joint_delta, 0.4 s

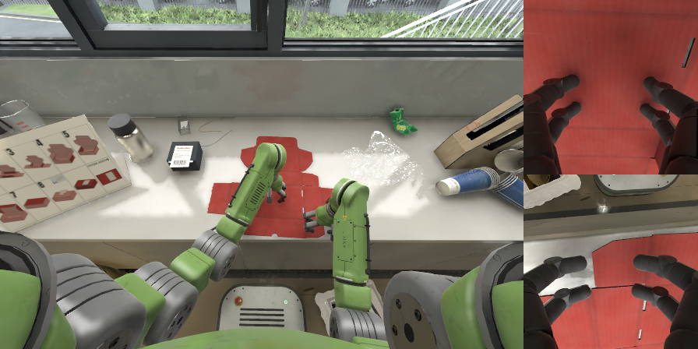R joints 6 -38 54 91 133 138 35, 358 -206 13, 0 9 -100, 4 100 9, 46, tips 18 -31 131, 18 31 131, -18 31 131, -18 -31 131. L joints -28 12 21 76 127 138 64, 483 -20 17, 1 -1 -100, 3 100 -1, 72, tips 18 44 147, 18 -43 146, -18 -45 147, -18 45 146. Torso joints 704. Base. Head 1 56. Camera 99 1 739, 56 1 -83, 2 -100 0

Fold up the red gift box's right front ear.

R490511471502520472528500t500499500i500500500m500500500r500500499 L501503485495517478514502t500499500i500497501m500499500r500496501 T499 B500500500
